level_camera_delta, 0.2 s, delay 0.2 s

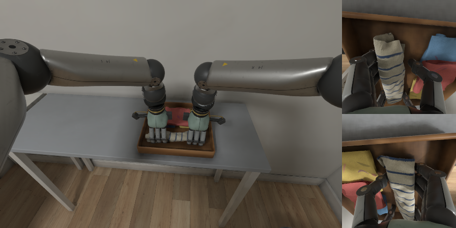R 98 528 468, -4 99 11, -8 10 -99, 35, tips 0 -27 145, 23 28 146, 0 26 147, -23 26 147. L -43 527 480, 5 99 10, 9 -10 99, 40, tips 0 29 145, 23 -32 145, 0 -28 147, -23 -28 147. Base. Camera 554, 0 66 76, 100 0 0

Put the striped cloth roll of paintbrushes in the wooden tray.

R501500506500500500509t500496500i500512500m500505500r500503500 L501502505500500500505t500503500i500491502m500498500r500498500 B500500500
